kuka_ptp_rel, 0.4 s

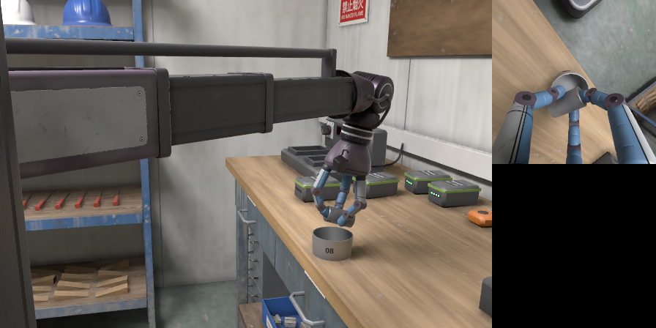R joints 58 153 187 8 -100 -80, 472 -606 936, 3 22 -97, 92 38 12, 24, tips 0 -24 147, 10 6 141, -21 12 146. Torso joints 695. Camera -320 -255 1231, 95 -21 -22, -21 -98 0

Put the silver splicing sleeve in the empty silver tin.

PTP_REL {A1 -0.10, A2 -1.0, A3 -1.0, A4 0.25, A5 -0.19, A6 0.17}
GRIP(9.5)
SET_index({index_x 1.3, index_y 1.1, index_z 0.8})
SET_middle({middle_x 0.0, middle_y -1.0, middle_z 0.0})
